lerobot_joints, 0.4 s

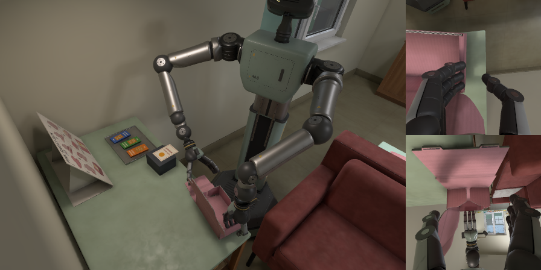R joints 69 53 -119 104 4 2 -30, 504 -86 863, 34 75 -57, -91 41 -1, 126, tips 0 -76 144, 23 74 147, 0 74 147, -23 74 147. L joints 85 14 -115 54 -64 8 16, 657 167 864, 5 2 -100, 47 88 4, 33, tips 0 25 145, 23 -23 146, 0 -25 147, -23 -24 147. Torso joints 814. Base. Camera 1219 288 1824, -66 -37 -65, -53 84 7
{"right_j1.pos": 68.7, "right_j2.pos": 52.6, "right_j3.pos": -118.9, "right_j4.pos": 103.7, "right_j5.pos": 3.9, "right_j6.pos": 2.4, "right_j7.pos": -30.2, "right_grip.pos": 100, "right_thumb_x.pos": 0.0, "right_thumb_y.pos": -76.0, "right_thumb_z.pos": 144.5, "right_index_x.pos": 23.0, "right_index_y.pos": 74.0, "right_index_z.pos": 146.5, "right_middle_x.pos": 0.0, "right_middle_y.pos": 73.7, "right_middle_z.pos": 146.8, "right_ring_x.pos": -23.0, "right_ring_y.pos": 73.9, "right_ring_z.pos": 146.5, "left_j1.pos": 84.6, "left_j2.pos": 13.8, "left_j3.pos": -115.1, "left_j4.pos": 54.0, "left_j5.pos": -64.0, "left_j6.pos": 7.8, "left_j7.pos": 15.6, "left_grip.pos": 26, "left_thumb_x.pos": 0.0, "left_thumb_y.pos": 25.4, "left_thumb_z.pos": 145.3, "left_index_x.pos": 23.0, "left_index_y.pos": -22.7, "left_index_z.pos": 146.5, "left_middle_x.pos": 0.0, "left_middle_y.pos": -25.2, "left_middle_z.pos": 146.6, "left_ring_x.pos": -23.0, "left_ring_y.pos": -23.7, "left_ring_z.pos": 146.8, "t1.pos": 813.8, "forward.pos": 0.0, "left.pos": 0.0, "turn_left.pos": 0.0}

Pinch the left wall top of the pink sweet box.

{"right_j1.pos": 65.8, "right_j2.pos": 54.7, "right_j3.pos": -116.9, "right_j4.pos": 107.1, "right_j5.pos": 5.1, "right_j6.pos": -2.6, "right_j7.pos": -22.4, "right_grip.pos": 94, "right_thumb_x.pos": 0.0, "right_thumb_y.pos": -67.0, "right_thumb_z.pos": 144.6, "right_index_x.pos": 23.0, "right_index_y.pos": 66.0, "right_index_z.pos": 146.6, "right_middle_x.pos": 0.0, "right_middle_y.pos": 65.9, "right_middle_z.pos": 146.9, "right_ring_x.pos": -23.0, "right_ring_y.pos": 65.9, "right_ring_z.pos": 146.6, "left_j1.pos": 86.4, "left_j2.pos": 15.0, "left_j3.pos": -112.5, "left_j4.pos": 60.7, "left_j5.pos": -66.4, "left_j6.pos": 5.2, "left_j7.pos": 20.3, "left_grip.pos": 27, "left_thumb_x.pos": 0.0, "left_thumb_y.pos": 25.3, "left_thumb_z.pos": 145.3, "left_index_x.pos": 23.0, "left_index_y.pos": -35.3, "left_index_z.pos": 149.0, "left_middle_x.pos": 0.0, "left_middle_y.pos": -25.2, "left_middle_z.pos": 148.2, "left_ring_x.pos": -23.0, "left_ring_y.pos": -23.6, "left_ring_z.pos": 146.9, "t1.pos": 813.2, "forward.pos": -0.1, "left.pos": 0.0, "turn_left.pos": 0.0}
